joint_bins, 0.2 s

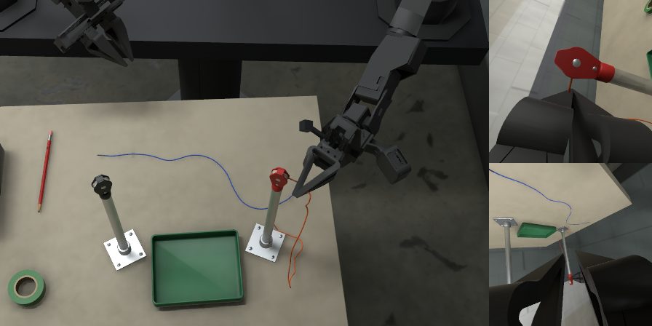R joints 51 -10 138 1 -10 -4, 327 -144 184, 56 68 -48, -79 61 -5, 14. L joints 26 24 88 150 20 -59, 629 147 283, 80 -59 -7, -9 0 -100, 0. Camera 1031 22 1178, -45 4 -89, 1 100 4

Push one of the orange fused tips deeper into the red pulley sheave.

128 128 128 128 128 128 53 128 126 130 126 127 130 0
